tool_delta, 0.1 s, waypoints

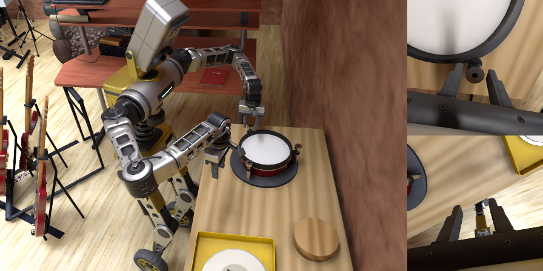R 25 838 773, 0 100 0, -43 0 -90, 44. L 183 948 1144, 0 100 0, -97 0 22, 40. Base. Camera 1060, -2 66 75, 100 3 0

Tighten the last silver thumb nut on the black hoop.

R500500500500501501500 L499500500500500444500 B500500500
